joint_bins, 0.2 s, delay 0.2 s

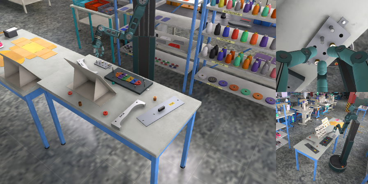R joints 83 15 96 34 -88 126, 194 -404 114, 1 0 -100, -92 39 -1, 23, tips 0 -20 152, 17 10 152, -17 10 153. Torso joints 822. Base. Camera 2080 200 1204, -78 -10 -62, -11 99 -1

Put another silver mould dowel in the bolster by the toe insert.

128 126 114 129 141 119 39 128 128 128 128 128 128 128 128 128 128 128 128 128
